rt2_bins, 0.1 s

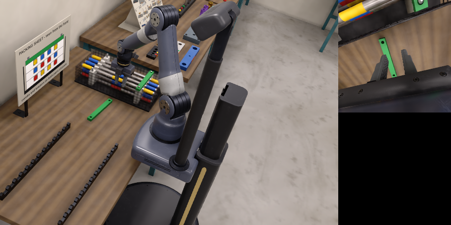R 403 -190 961, 0 0 -100, -100 3 0, 31. Base. Camera -186 1260 2137, 16 -75 -64, -91 -36 21

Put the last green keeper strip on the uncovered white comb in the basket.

0 137 144 128 128 128 126 183 128 128 128
